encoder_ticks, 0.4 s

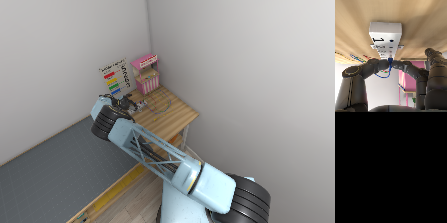R joints -64 82 -32 55 -17 54 22, 762 527 52, 53 -49 -69, 69 72 2, 4, tips 0 -17 158, 30 93 177, 0 11 161, -30 93 177. Torso joints 624. Camera 14 209 967, 60 4 -80, 7 -100 0
1318,2979,1684,2678,1852,2662,2302,4,0,-17,158,30,93,177,0,11,161,-30,93,177,624

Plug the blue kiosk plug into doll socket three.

1320,2989,1685,2670,1852,2661,2306,0,0,-10,154,30,94,177,0,-1,154,-30,94,176,624
